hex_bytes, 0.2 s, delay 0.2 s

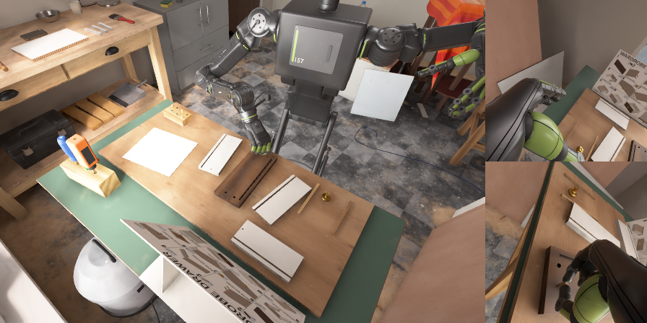R 76 732 708, -3 100 -4, 60 -1 -80, 0, tips 18 35 107, 19 52 108, 7 45 63, -10 43 56, -22 42 51. L 457 337 532, -73 68 -4, -23 -19 95, 96, tips 15 12 123, 21 -106 124, 4 -106 125, -13 -107 122, -28 -104 102. Base. Camera 1594, 1 74 67, 100 -1 0

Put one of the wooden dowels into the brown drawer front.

8087FB83F800800800FE88008008008008008008008008008008008008008008007FD80C7FA800800800000800800800800800800800800800800800800800800800800800800
